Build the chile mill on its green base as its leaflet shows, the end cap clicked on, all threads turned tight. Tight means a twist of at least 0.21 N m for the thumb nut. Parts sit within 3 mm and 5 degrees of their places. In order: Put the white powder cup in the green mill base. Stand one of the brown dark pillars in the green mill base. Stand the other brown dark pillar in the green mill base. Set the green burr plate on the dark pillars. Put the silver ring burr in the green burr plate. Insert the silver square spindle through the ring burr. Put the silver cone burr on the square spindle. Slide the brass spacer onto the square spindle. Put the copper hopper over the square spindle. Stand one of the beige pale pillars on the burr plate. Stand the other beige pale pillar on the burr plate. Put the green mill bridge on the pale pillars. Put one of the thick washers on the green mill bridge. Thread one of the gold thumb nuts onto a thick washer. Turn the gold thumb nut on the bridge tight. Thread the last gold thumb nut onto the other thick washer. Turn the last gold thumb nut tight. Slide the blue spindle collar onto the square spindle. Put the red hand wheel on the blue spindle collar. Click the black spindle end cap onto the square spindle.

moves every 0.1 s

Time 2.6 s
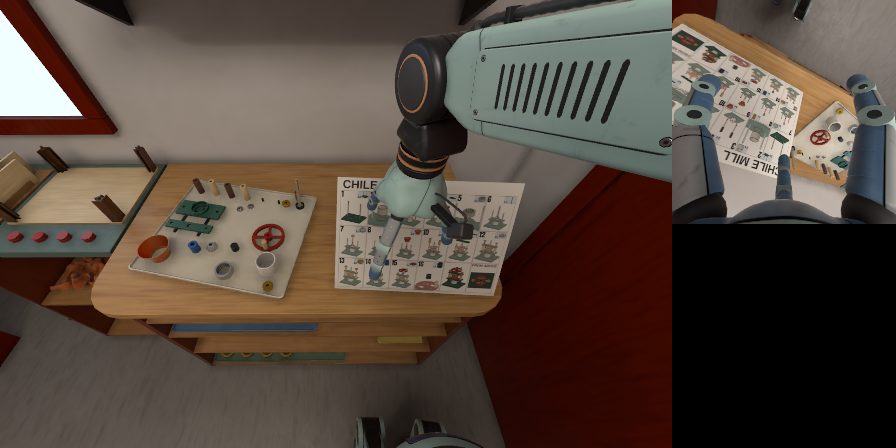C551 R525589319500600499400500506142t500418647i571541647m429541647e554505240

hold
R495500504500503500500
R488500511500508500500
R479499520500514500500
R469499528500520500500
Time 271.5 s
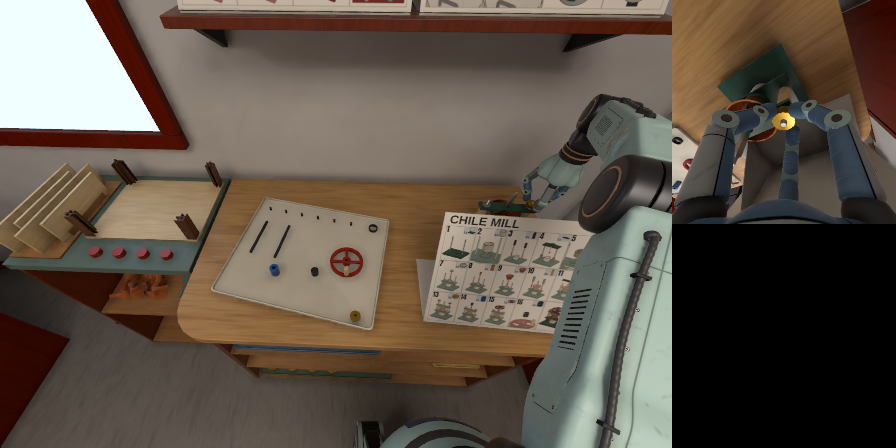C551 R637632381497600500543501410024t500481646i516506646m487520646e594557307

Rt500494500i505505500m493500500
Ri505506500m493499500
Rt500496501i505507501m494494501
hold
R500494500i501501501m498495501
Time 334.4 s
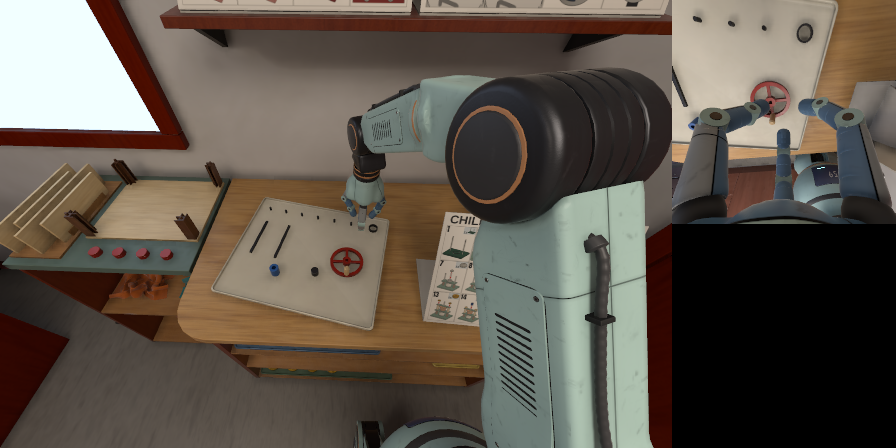C551 R514635367502600500579499439039t500473646i524514647m476513647e538528295

R446519484500494501500
R447520484499494501500
R447521483500494501500
R448521483500494501500
R448520483500494501500
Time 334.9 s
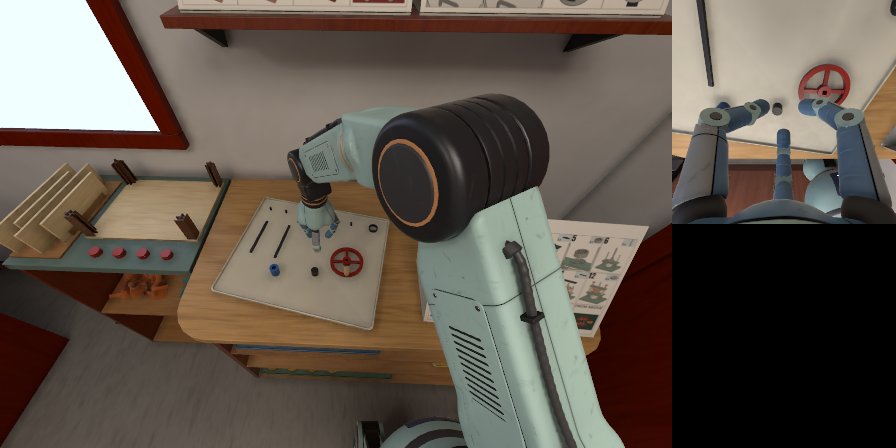C551 R485646358501600500586499449039t500473646i524514647m476513647e523533296

R447521483500494501500
R448521483500494501500
R451519484500495501500
R456517485500495501500
R467514489500496501500
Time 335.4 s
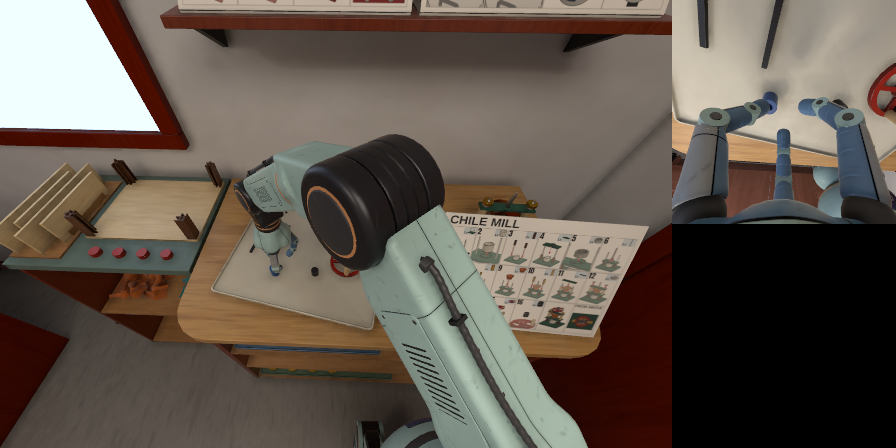C551 R459656349501600500591499458039t500473646i524514647m476513647e508543296

R478510493500498501500
R490505496500499501500
R497502499
hold
hold
R502508500
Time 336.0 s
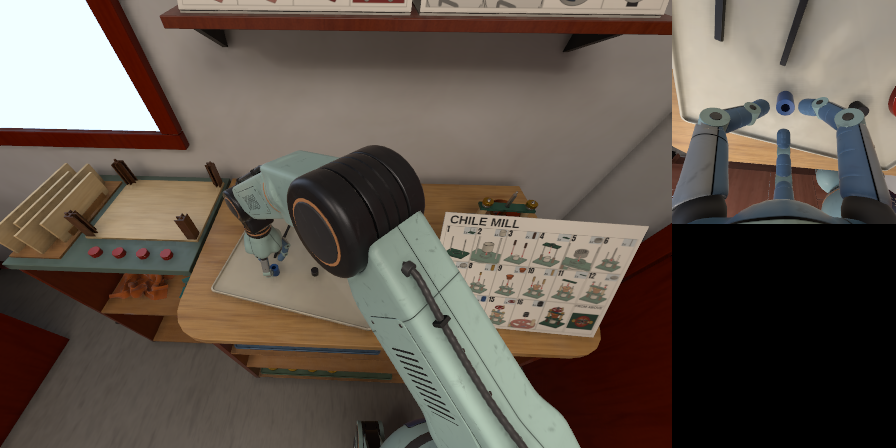C551 R455659348500600500591500459039t500473646i524514647m476513647e504546296

R502517500
R501520500
R501518500
R501511500
R500503500
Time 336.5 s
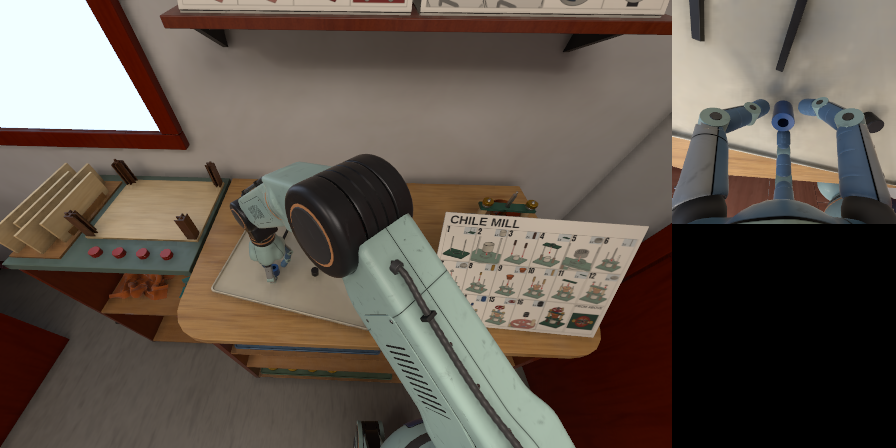C551 R455667348500600500591500459039t500473646i524514647m476513647e503550298

hold
hold
Rt500504501i495497500m505498500
hold
Rt500505500i495497500m505498500
Rt500506500i495497500m505497500
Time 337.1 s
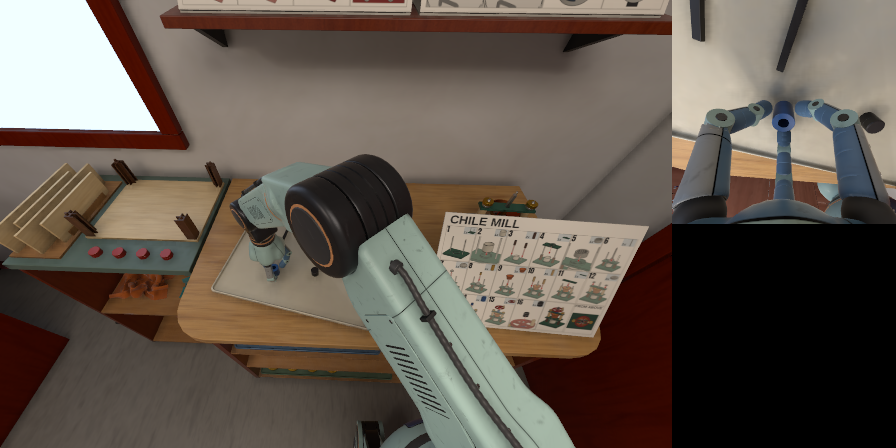C551 R455667348500600500591500459031t500476647i520512647m480512647e503550298

Rt500506500i495497500m505497500
Rt500506500i495497500m505497500
Rt500501500i495497500m501499500
Rt500505498i494497497m506497497
Rt500509496i490494494m511493494
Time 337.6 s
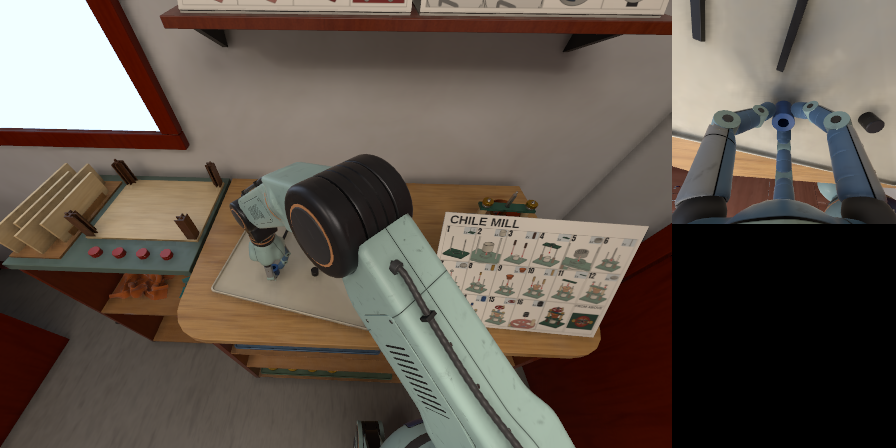C551 R455667348500600500591500459021t500481647i515509648m483510647e503550298

hold
Rt500509496
Rm510494495
hold
hold
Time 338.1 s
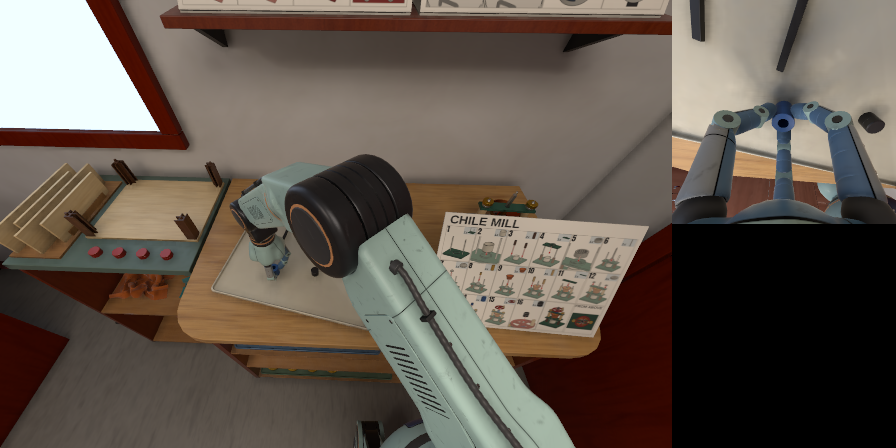C551 R455667348500600500591500459020t500482647i515509647m484509647e503550298

R500498500
R501490500
R505480501
R521476507500501500500
R540477513
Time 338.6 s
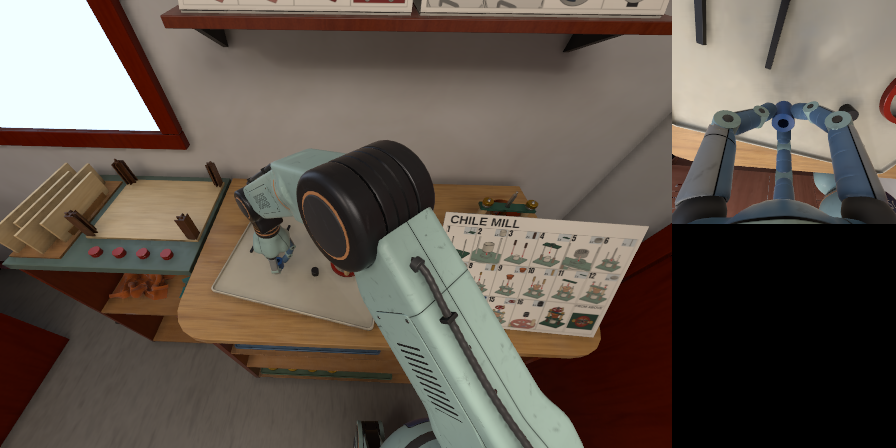C551 R462659350500600500591500458020t500482647i515509647m484509647e507545297

R551479517500502500500
R555481518
R556483518500502499500
R556484518t500509495i490493494m511493494
R557484518500502500500t500510495m512493494
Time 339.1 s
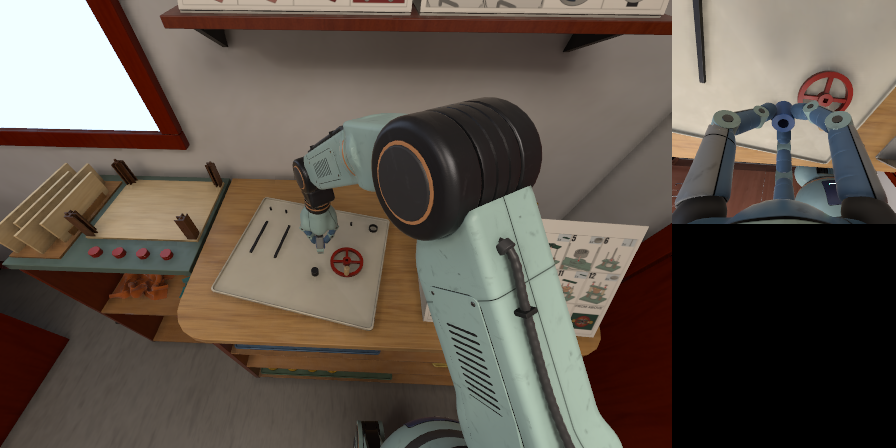C551 R492649360499600500589501455020t500482647i515509646m484509647e524535298

R557484517500502500500i489492494m513493493
R557483516500502499500
R557483515t500511495m513492493
R557483514500502499500t500510496m511493495
R557484513t500509496i491494495m509493495
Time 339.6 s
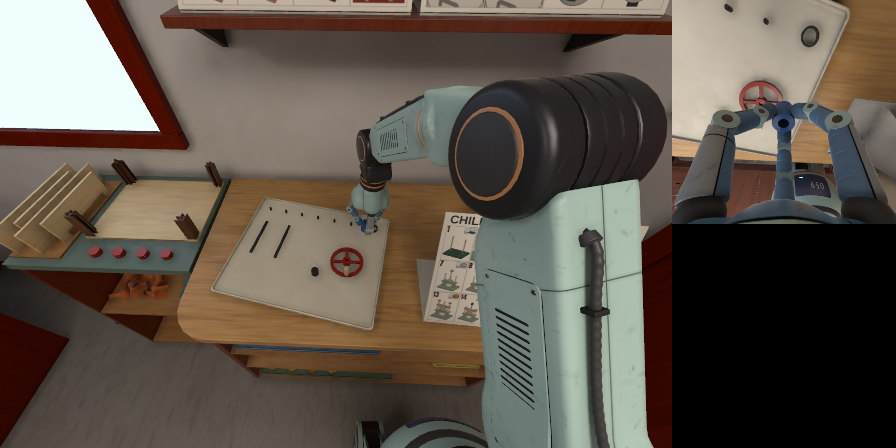C551 R523640368499600500588501452020t500482646i515509646m484509646e539529297

R558484512500502499500t500508497m509494496
R559484511i492494496
R558483510500502500500t500509496i491494495m510494495
R558483510500502500500i492494496m509494495
R558484509500502499500
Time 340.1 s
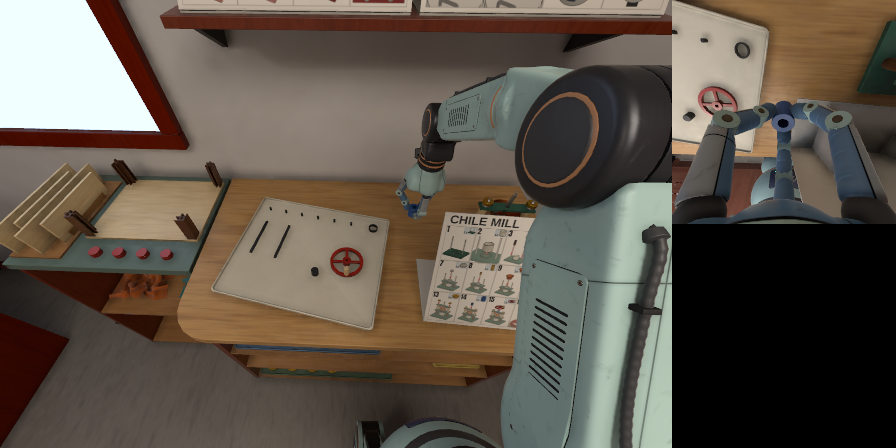C551 R552631373499600500586501449020t500482647i515509646m484509647e553527296

R558484508500502499500
R559483507500502499500i491493495m510493495
R559484506
R560484507500502499500i490493495
R559484507t500510495i489493494m511493494
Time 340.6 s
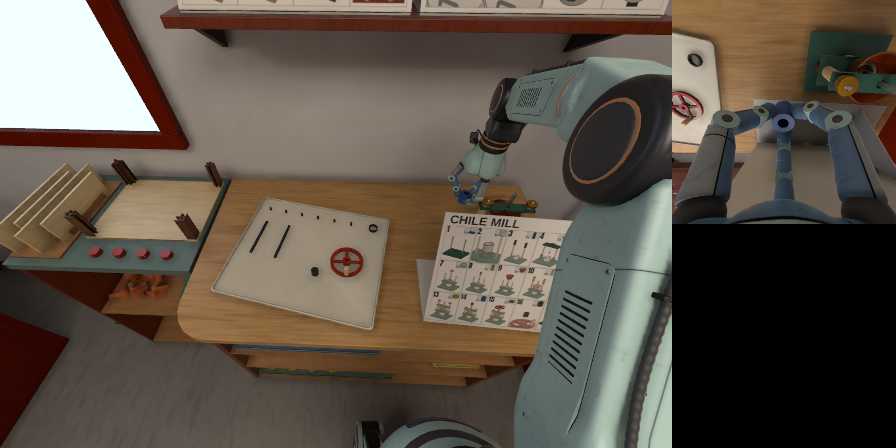C551 R588622378499600500584501446020t500482647i515508646m484509646e566530298

R557484507500502500500t500511495i488492493m512492493
R558483506500502500500t500512495i487492493m513491493
R555485505500502499500
R550487505
R537491504500501499500
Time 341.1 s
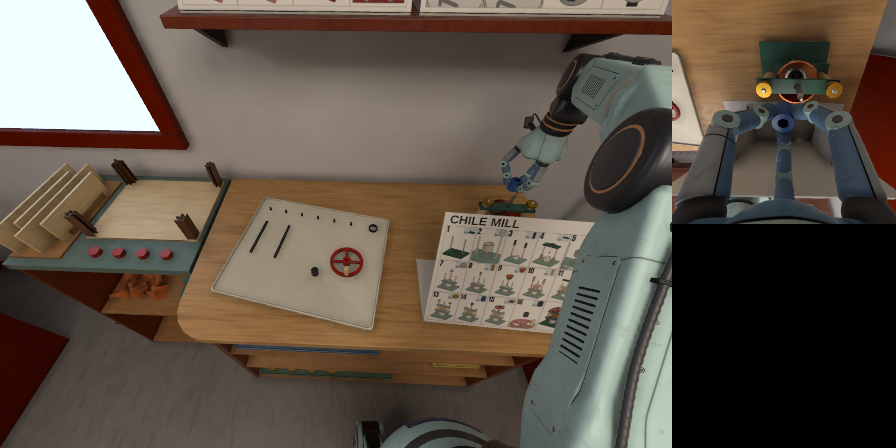C551 R617613381499600500582501443019t500482647i515509646m484509646e580539302

R524495503
R512498502
hold
hold
hold
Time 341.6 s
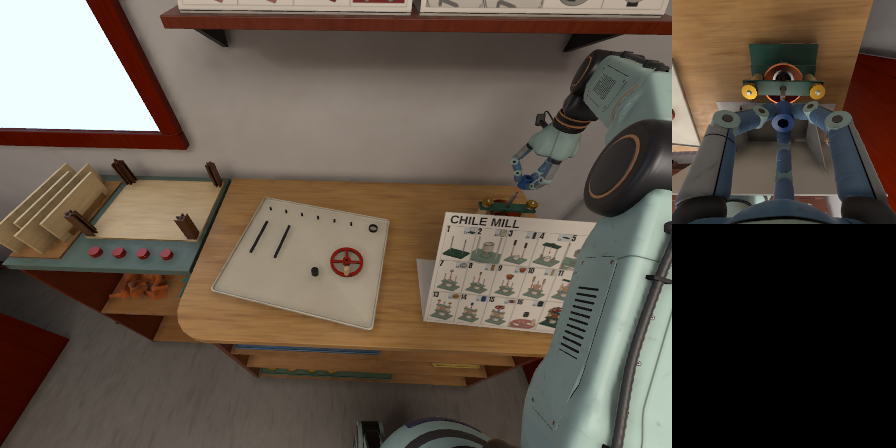C551 R622613382500600500582500443019t500482647i515509646m484509646e584543303

hold
R500502500499500501500
R500505501498500503500
R500507501
R500508500
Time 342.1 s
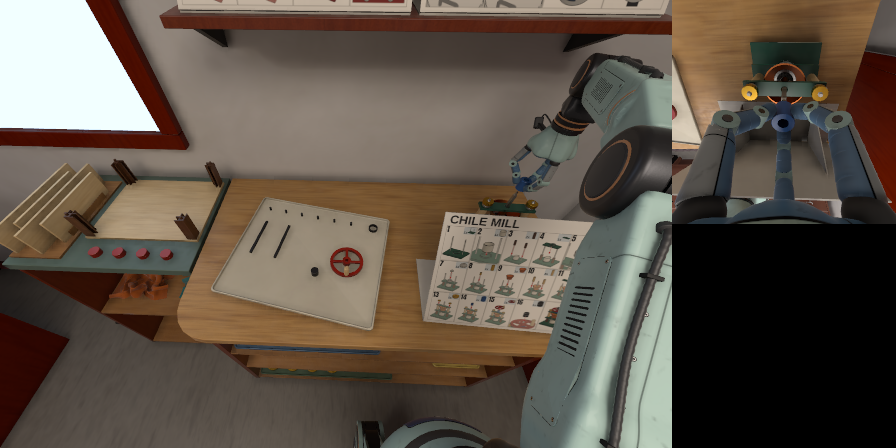C551 R622615382497600498582501443019t500482647i515509646m484509646e585545305

Ri488491493
hold
hold
R500503501
R500505501499501500500
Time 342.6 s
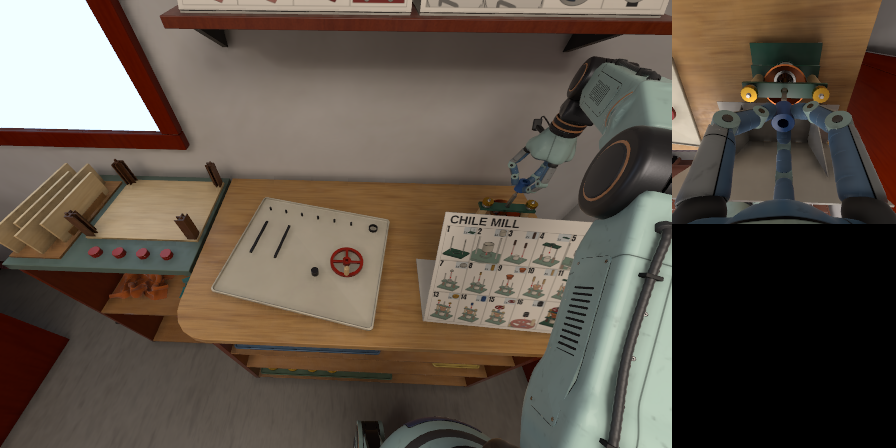C551 R622616382497600498582501443019t500482647i515508646m484509646e585546305

R500506500
R500506500
R500507500
R500508500
R500510500
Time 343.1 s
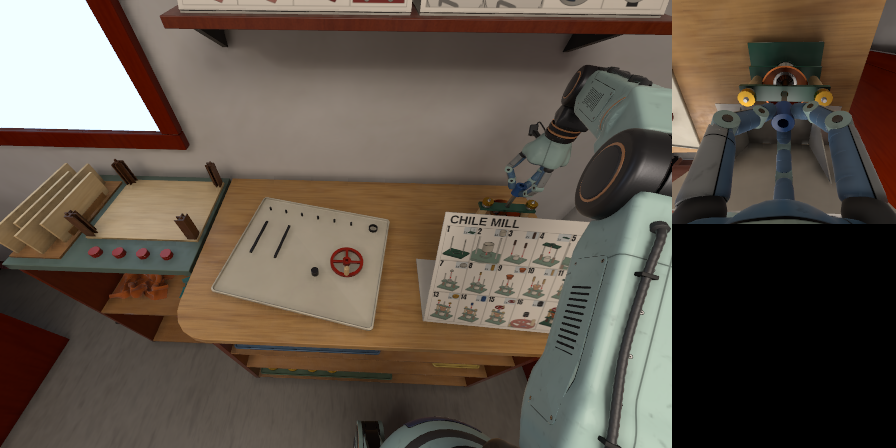C551 R622620382497600498582501442019t500482647i515508646m484509646e585547306

R500512500
R500517500
R500522500
R500522500
R500518500
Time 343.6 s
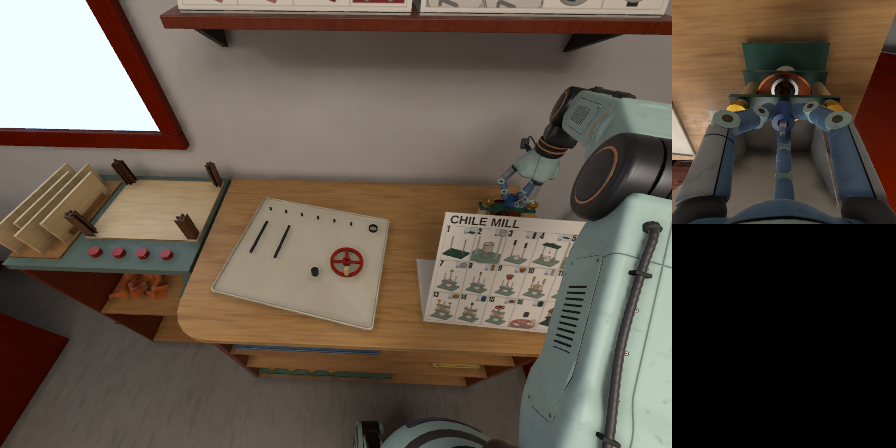C551 R622630382497600497582501442019t500482647i515508646m484509646e586549307

R500509500
hold
R500501500
hold
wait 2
Rt500506497i494495497m506495497
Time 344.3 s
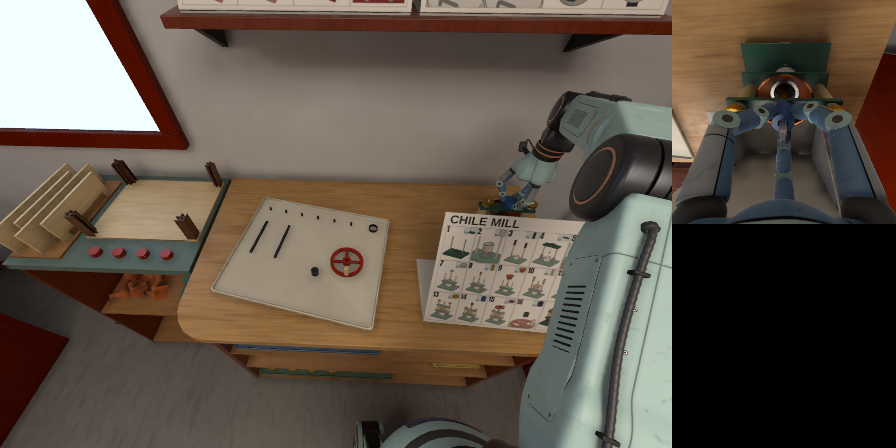C551 R622632382497600498582501442019t500482647i515508646m484509646e586549307

Rt500499500i499500500m501500500
Rt500498500i502501500m498501500
Rt500496500i504502500m497502500
Rt500490500i510505500m491505500
Rt500478500i520511500m481511500
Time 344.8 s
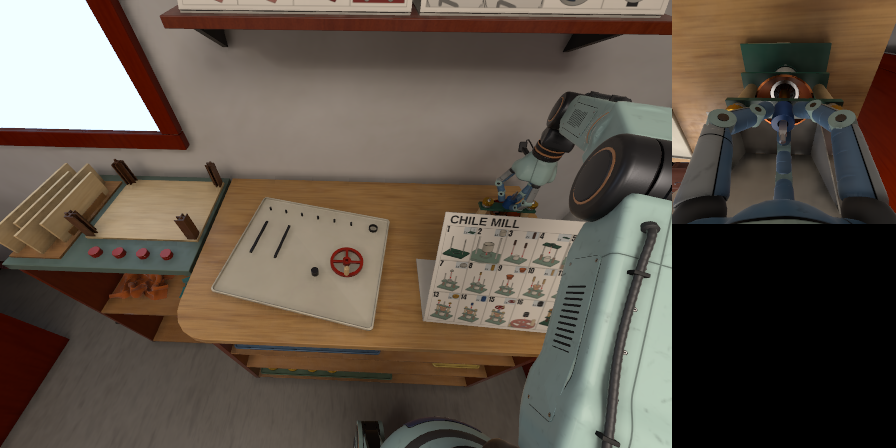C551 R621632382497600498582501442029t500476647i519511646m480511647e586549307

Rt500470500i527516500m473516500
Rt500466500i531518500m469518500
hold
Rt500488499m488507499
hold
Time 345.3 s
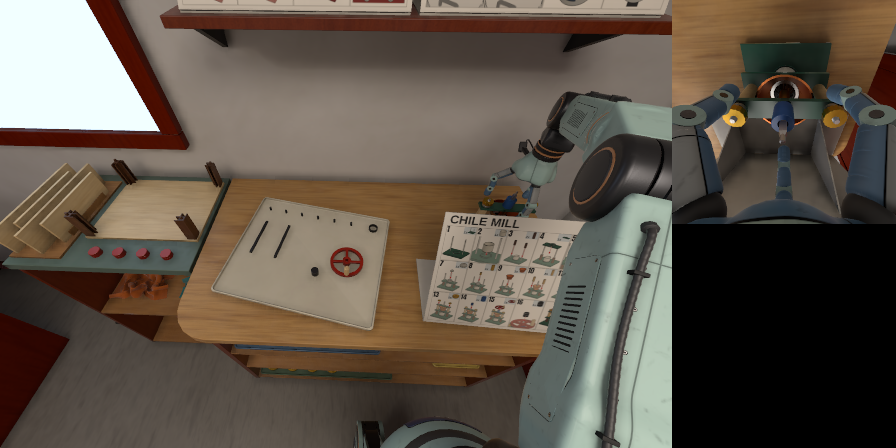C551 R621632382497600498582501442109t500437647i554531647m446531647e586549307

hold
hold
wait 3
R500495500
R500485500
R493479499500497500500
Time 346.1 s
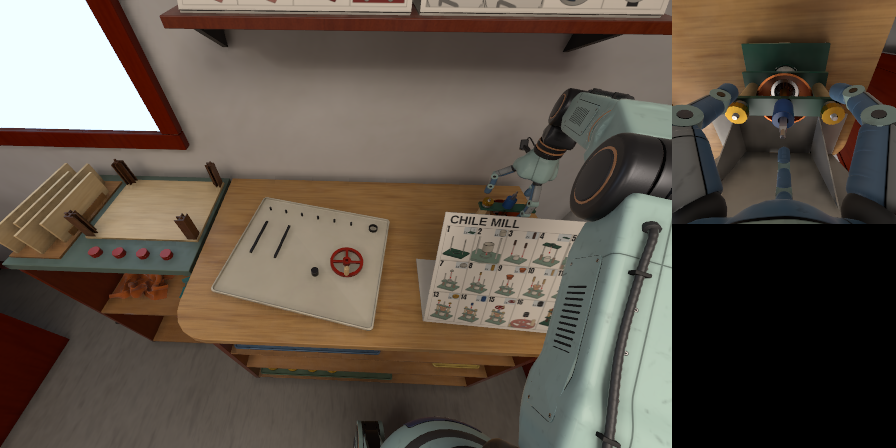C551 R621629382497600498582501442111t500436646i555532647m445532647e586548307

R482478498501493500500
R468487497501488500500
R454501495500483500500
R447511494500480500500
R445515494501479500500
